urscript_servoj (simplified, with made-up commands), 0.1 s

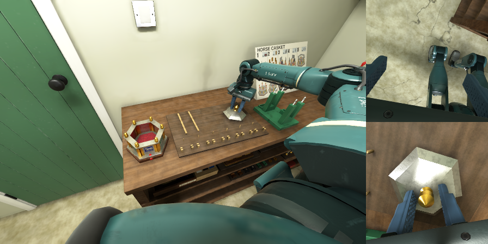R joints 88 74 -99 72 -87 80 -109, 447 -553 55, -1 0 -100, 95 30 -1, 33. L joints -7 130 21 133 127 -72 47, 304 263 233, 1 0 -100, 0 -100 0, 110. Torso joints 366. Base. Head -29 43. Camera 101 -41 479, 63 -36 -69, -49 -87 0
right: servoj([1.5406, 1.2899, -1.7254, 1.2560, -1.5260, 1.4048, -1.9094])
right: rq_move(178)
left: servoj([-0.1185, 2.2743, 0.3722, 2.3168, 2.2247, -1.2498, 0.8176])
left: rq_move(0)
set_torso([0.366])
set_base([0.000, 0.000, 0.0000])
set_head([-0.5138, 0.7583])

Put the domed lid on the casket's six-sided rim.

right: servoj([1.5406, 1.2935, -1.7252, 1.2625, -1.5294, 1.4010, -1.9064])
set_base([0.000, 0.000, 0.0001])
